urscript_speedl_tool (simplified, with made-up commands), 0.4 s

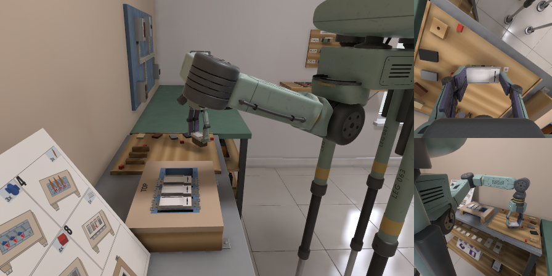R -20 327 885, 0 100 0, 58 0 -82, 66. Base. Camera 405, 1 37 93, 100 -2 0

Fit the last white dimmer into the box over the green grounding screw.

speedl(in_tool([-0.177, 0.165, -0.093, 0.00, 0.00, -0.93]), a=5)
rq_move(125)
set_base([0.000, 0.000, 0.000])
